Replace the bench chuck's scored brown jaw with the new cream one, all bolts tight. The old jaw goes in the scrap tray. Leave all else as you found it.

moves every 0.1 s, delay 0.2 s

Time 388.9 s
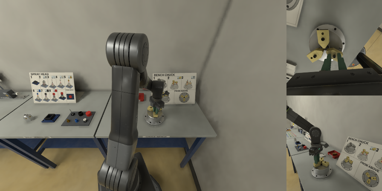C539 R522646380500600500560500420018e488521324

hold
R500499499500500500500
hold
R499499499500500500482
hold
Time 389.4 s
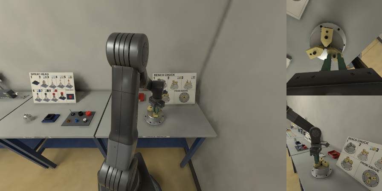C539 R522646380500600500570500428018e488521324

hold
hold
hold
hold
R500499500500502500500
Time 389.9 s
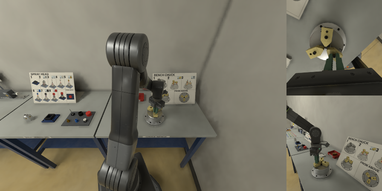C539 R522646380500600500570500428008e488521324

R500500500500520500500
R500500500500542499500
R500500500500555499500
R500500499500559500500
